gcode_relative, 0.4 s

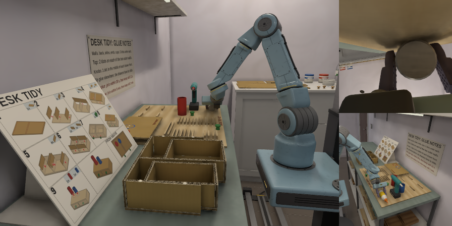R 369 -323 885, 2 -72 -69, 100 3 -1, 44. Base. Camera 381 976 1205, 18 -95 -26, -98 -18 -3

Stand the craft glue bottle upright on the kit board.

G91 G1 X-0.2 Y-0.1 Z-0.1 A15.4 B0.6 C0.0 S44.1
